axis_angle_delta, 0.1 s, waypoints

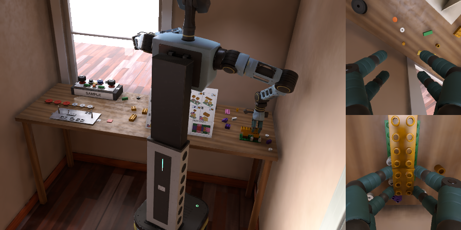R 315 -373 875, 2 -1 -100, 95 31 2, 24, tips 18 -20 130, 19 20 131, -19 20 131, -19 -20 130. L 448 199 1124, 0 0 -100, -79 61 0, 47, tips 19 31 131, 19 -32 131, -19 -31 131, -19 31 131. Base. Camera -1383 -671 1904, 77 39 -50, 48 -88 5

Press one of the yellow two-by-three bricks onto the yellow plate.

right position: 0.0 0.0 -1.1; rotation: 0.82 0.51 0.24 0.1; gripper: 0.9; thumb: 0.0 2.8 -1.4; index: 0.0 -4.4 -3.1; middle: 0.0 -4.4 -3.1; ring: 0.0 4.3 -2.8
left position: 0.1 0.0 0.0; gripper: 4.8; thumb: 0.0 -0.1 0.0; index: 0.0 -0.1 0.0; middle: 0.0 0.0 0.0; ring: 0.0 0.0 0.0
base: 0.0 0.0 0.0
